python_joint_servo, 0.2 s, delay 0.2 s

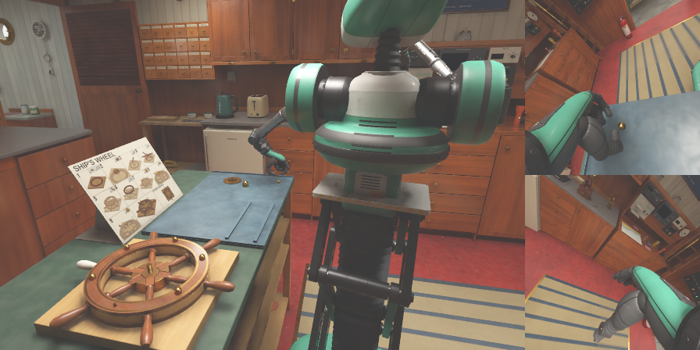R joints 91 0 -46 62 36 -101 40, 596 14 471, 0 0 -100, 100 0 0, 96, tips 15 -12 123, 21 106 124, 4 106 125, -13 107 122, -28 104 102. L joints 89 13 130 68 103 80 40, 435 471 45, -1 -1 -100, -63 78 0, 13, tips 17 -27 107, 17 -67 108, 6 -43 74, -10 -40 66, -22 -39 60. Torso joints 375. Base. Camera -876 -69 558, 85 40 -34, 42 -91 -2
right.servo_j([1.587, 0.000, -0.810, 1.074, 0.629, -1.767, 0.707])
right.gripper.move(0.096)
right.move_thumb(0.015, -0.012, 0.123)
right.move_index(0.021, 0.106, 0.124)
right.move_middle(0.004, 0.106, 0.125)
right.move_ring(-0.013, 0.107, 0.122)
right.move_little(-0.028, 0.104, 0.102)
left.servo_j([1.558, 0.228, 2.264, 1.190, 1.806, 1.395, 0.700])
left.gripper.move(0.013)
left.move_thumb(0.017, -0.027, 0.107)
left.move_index(0.017, -0.067, 0.108)
left.move_middle(0.006, -0.043, 0.074)
left.move_ring(-0.010, -0.040, 0.066)
left.move_little(-0.022, -0.039, 0.060)
torso.move(0.375)
base.move(0.000, 0.000, 0.000)

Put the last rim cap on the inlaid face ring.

left.servo_j([1.555, 0.230, 2.267, 1.189, 1.814, 1.390, 0.692])
left.gripper.move(0.014)
left.move_middle(0.006, -0.044, 0.074)
